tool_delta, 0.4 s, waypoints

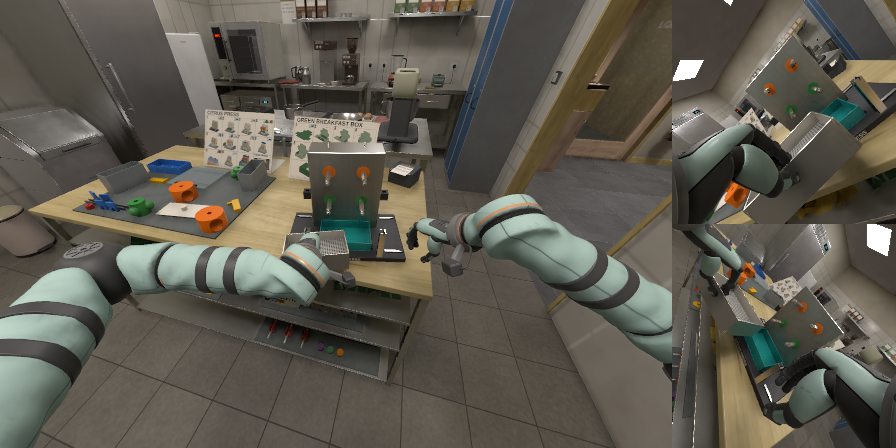R 178 353 340, -3 99 16, -41 -16 90, 24, tips 13 21 105, 18 57 105, 4 58 105. L -52 396 361, -1 94 35, 9 35 -93, 0, tips 14 -31 104, 18 -43 105, 4 -43 105. Base. Camera 547, 0 63 78, 100 1 0

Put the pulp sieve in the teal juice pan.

R486488492504502493501t501500500i501501500m500500500 L573481527497500495500t501488496i498508496m500506497 B500500500
